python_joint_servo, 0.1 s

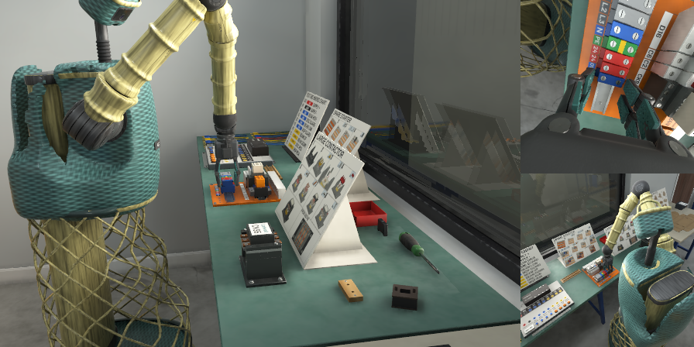R joints 137 2 45 134 113 32 -3, 429 62 65, -1 1 -100, 98 20 -1, 51. Torso joints 622. Base. Camera 671 -1631 565, -7 96 -27, 100 6 -3
arm.servo_j([2.394, 0.029, 0.786, 2.338, 1.976, 0.557, -0.049])
arm.gripper.move(0.051)
torso.move(0.622)
base.move(0.000, 0.000, 0.000)

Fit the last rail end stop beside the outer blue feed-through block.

arm.servo_j([2.407, 0.064, 0.811, 2.341, 2.008, 0.596, -0.079])
